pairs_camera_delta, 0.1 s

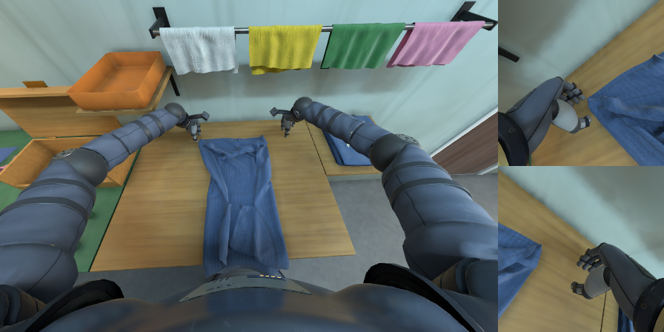R 176 -170 813, 1 62 78, -5 -78 62, 36, tips 14 21 124, 21 72 126, 4 72 125, -13 72 122, -27 75 109. L -252 -143 803, 0 63 77, 5 77 -63, 35, tips 15 -22 124, 21 -72 125, 4 -72 125, -12 -72 122, -28 -75 109. Base. Head -3 55. Camera 1442, 0 -58 -82

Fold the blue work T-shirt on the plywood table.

R: position x=+5 y=-4 z=-15 rotation rx=+2.5 ry=+0.0 rz=+0.0 grip=-1 thumb thumb_x=+0 thumb_y=+0 thumb_z=+0 index index_x=+0 index_y=+0 index_z=+0 middle middle_x=+0 middle_y=+0 middle_z=+0 ring ring_x=+0 ring_y=+0 ring_z=+0 little little_x=+0 little_y=+0 little_z=+0 | L: position x=-12 y=-8 z=-18 rotation rx=+3.5 ry=-0.3 rz=-0.4 grip=-1 thumb thumb_x=+0 thumb_y=+0 thumb_z=+0 index index_x=+0 index_y=+0 index_z=+0 middle middle_x=+0 middle_y=+0 middle_z=+0 ring ring_x=+0 ring_y=+0 ring_z=+0 little little_x=+0 little_y=+0 little_z=+0 | head pan=+0.1 tilt=+0.0
